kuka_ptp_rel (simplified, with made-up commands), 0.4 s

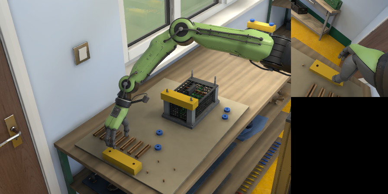R joints -53 109 69 22 108, 469 -593 143, 0 1 -100, 100 3 0, 66, tips 15 6 124, 24 87 125, 6 87 125, -10 40 66. Torso joints 767. Base. Camera 1184 198 1037, -62 -55 -55, -64 77 -6

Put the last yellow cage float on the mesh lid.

PTP_REL {A1 -0.71, A2 0.02, A3 1.03, A4 -1.91, A5 -0.05}
GRIP(66.5)
SET_torso({t1 -40.1})
